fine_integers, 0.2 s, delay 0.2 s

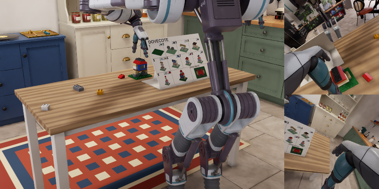R 405 -489 352, 0 0 -100, 100 0 0, 119, tips 21 -14 152, 30 130 154, 6 130 155. L 682 120 157, 1 3 -100, 93 36 2, 82, tips 21 13 152, 22 -124 154, 9 -54 93. Base. Camera -1159 608 594, 90 -25 -35, -26 -97 0
40546,-48935,35212,22192,22195,21,11900,2128,-1355,15192,2995,12957,15361,573,13026,15452,68170,11975,15728,-17710,-25812,-420,8231,2118,1334,15177,2173,-12444,15435,883,-5430,9306,0,0,0

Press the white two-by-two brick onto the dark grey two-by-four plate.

40551,-48937,35193,22193,22197,19,11900,2124,-1353,15192,2996,12954,15362,572,13022,15453,66030,15679,15405,-16926,-26319,-427,6339,2129,-255,15314,2155,-11419,15497,884,-5432,9320,3,11,1
